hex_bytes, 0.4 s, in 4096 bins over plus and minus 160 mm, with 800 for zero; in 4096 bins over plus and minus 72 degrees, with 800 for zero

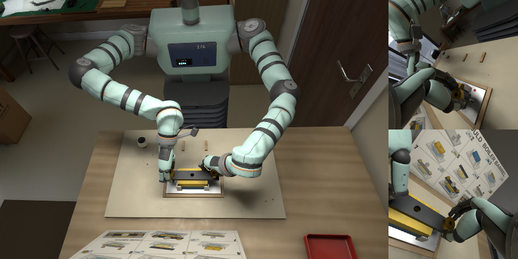R -127 704 340, 0 100 0, -30 0 -95, 31, tips 12 17 104, 20 61 105, 5 61 105. L 16 704 338, 0 100 1, 88 0 -47, 28, tips 15 -19 104, 21 -59 105, 5 -60 105. Base. Camera 1683, -5 81 59, 100 7 0

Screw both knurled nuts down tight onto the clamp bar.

80581982D8017FF7D59D780080080080080080080080080080B8178228028017D5B0F7FC7E77FD800800800800800800800800800
